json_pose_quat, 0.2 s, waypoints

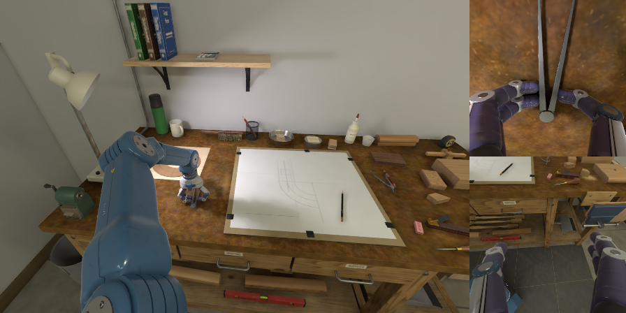R 579 -274 1024, 63 47 -62, 66 -75 10, 126, tips 0 -75 146, 12 74 147, -12 74 147. L 392 695 899, 0 0 -100, 78 -63 1, 24, tips 0 22 129, 12 -19 130, -12 -19 130. Camera 135 68 1601, 50 64 -58, 78 -62 -2
{"right": {"position": [0.579, -0.274, 1.024], "rotation": [0.112, -0.834, -0.336, -0.422], "gripper": 0.126, "thumb": [0.000, -0.075, 0.146], "index": [0.012, 0.074, 0.147], "middle": [-0.012, 0.074, 0.147]}, "left": {"position": [0.392, 0.695, 0.899], "rotation": [0.003, 0.902, 0.431, 0.001], "gripper": 0.024, "thumb": [0.000, 0.022, 0.129], "index": [0.012, -0.019, 0.130], "middle": [-0.012, -0.019, 0.130]}}

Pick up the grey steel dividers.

{"right": {"position": [0.578, -0.272, 1.024], "rotation": [0.113, -0.835, -0.337, -0.421]}, "left": {"position": [0.391, 0.694, 0.897], "rotation": [0.004, 0.902, 0.432, 0.000], "gripper": 0.021, "thumb": [0.000, 0.021, 0.129], "index": [0.012, -0.017, 0.129], "middle": [-0.012, -0.017, 0.130]}}
